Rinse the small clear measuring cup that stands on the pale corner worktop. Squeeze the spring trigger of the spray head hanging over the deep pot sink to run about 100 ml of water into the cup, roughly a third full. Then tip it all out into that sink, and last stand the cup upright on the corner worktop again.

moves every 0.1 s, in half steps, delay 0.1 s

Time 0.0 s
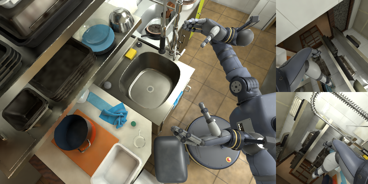C569 R542636360414486450452487587096t515488623i521606624m504606625r487607622l472604602e599710410 L526630274437483576577504564096t515512623i521394624m504394625r487393622l472396602e594649179

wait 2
R498498501503500501500
R495494504506502504500
R490490508509504507500
R485488510512506508500
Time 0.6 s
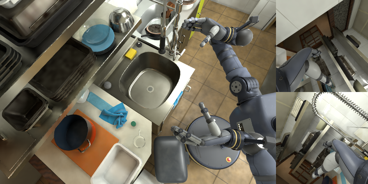C569 R542635361414486451453483587096t515488623i521606624m504606625r487607622l472604602e598711410 L526630274437483576577504564096t515512623i521394624m504394625r487393622l472396602e594649179

R481486512517508510500
R477484513522510513500e488514496
R474482515525514514500e481518497
R472482516530516516500e482516492
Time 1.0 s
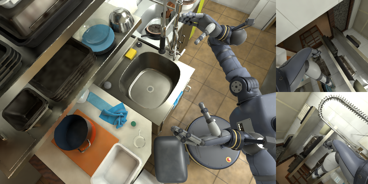C569 R536631365411486456463464586096t515488623i521606624m504606625r487607622l472604602e596714409 L526630274437483576577504564096t515512623i521394624m504394625r487393622l472396602e594649179

R467482515535520518500e482520492
R465484514540524519500e482520492
R461486511546526518500e479524491
R457488506550530519500e473522487
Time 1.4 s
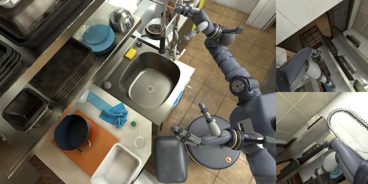C569 R529628368407486465480440577096t515488623i521606624m504606625r487607622l472604602e593717408 L526630274437483576577504564096t515512623i521394624m504394625r487393622l472396602e594649179

R455492496557536518500e471524488
R452496487563540518500e468522485
R449502475568542520500e464526480
R448508461575544520500e464528480
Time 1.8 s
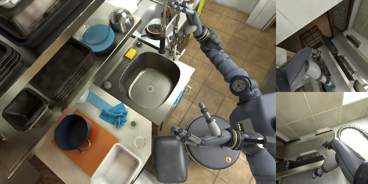C569 R519626367402485485507411545096t515488623i521606624m504606625r487607622l472604602e588721406 L526630274437483576577504564096t515512623i521394624m504394625r487393622l472396602e594649179

R446512446579548520500e461522477
R445518432584550522500e460518475
R446526412589552525500e457516472
R447536394593552528500
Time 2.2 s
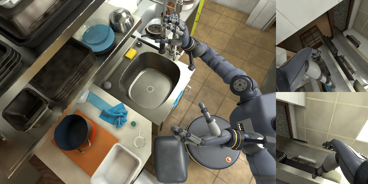C569 R506630353406468511527409469096t515488623i521606624m504606625r487607622l472604602e577726400 L526630274437483576577504564096t515512623i521394624m504394625r487393622l472396602e594649179

R449546378597550532500
R453560366601548537500
R459572353604544540500
R465586346607540546500
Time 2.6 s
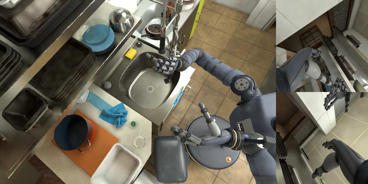C569 R497639328421440510523455414096t515488623i521606624m504606625r487607622l472604602e570728394 L526630274437483576577504564096t515512623i521394624m504394625r487393622l472396602e594649179

R470602344609536551500
R476618344610530555500
R482632352610524560500
R485644366609518562500e467486470
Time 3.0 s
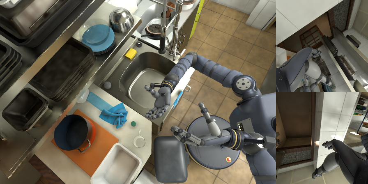C569 R492662293448421468498539408096t515488623i521606624m504606625r487607622l472604602e561728387 L526630274437483576577504564096t515512623i521394624m504394625r487393622l472396602e594649179

R488654382609512562500e467474470
R489658403606506561500e468476470
R487658425604500560500e470480469
R486654448601496559500e473480470
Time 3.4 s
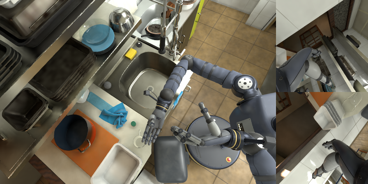C569 R490697267477451416460584462096t515488623i521606624m504606625r487607622l472604602e554724380 L526630274437483576577504564096t515512623i521394624m504394625r487393622l472396602e594649179

R483646468598492556500e476478473
R480634488592490552500e475474469
R478618504588490549500
R477602518582490545500
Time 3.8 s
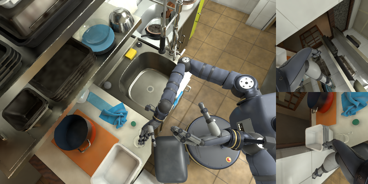C569 R486734261491521403424562520096t515488623i521606624m504606625r487607622l472604602e547719372 L526630274437483576577504564096t515512623i521394624m504394625r487393622l472396602e594649179

R475584525574490539500
R473570530567490534500
R476556531560492528500
R478542532553492524500
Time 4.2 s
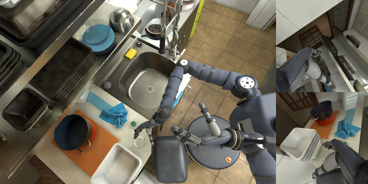C569 R481750267488561421411528536096t515488623i521606624m504606625r487607622l472604602e545717369 L526630274437483576577504564096t515512623i521394624m504394625r487393622l472396602e594649179

R480532530542494520500
R484522524535496516500e494484490
R488514518526498511500
R492508512516498507500
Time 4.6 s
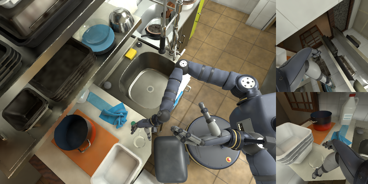C569 R476757275480580444407503537096t515488623i521606624m504606625r487607622l472604602e543713366 L526630274437483576577504564096t515512623i521394624m504394625r487393622l472396602e594649179

R498504505508498503500
hold
hold
hold
R499508496
